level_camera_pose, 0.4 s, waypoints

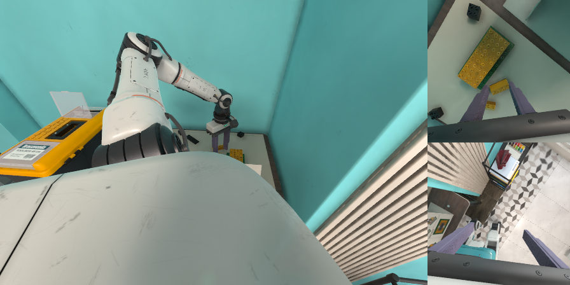R 303 187 -145, 0 100 0, 29 0 -96, 128. L 33 512 561, 0 100 0, -78 0 -63, 53. Base. Head 73 40. Camera 607, 0 64 77, 100 0 0
R576547214500600500529500404128 L508628390500600500422500437053 B500500500 E500500

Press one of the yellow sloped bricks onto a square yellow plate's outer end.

L505638394500600500443500418082
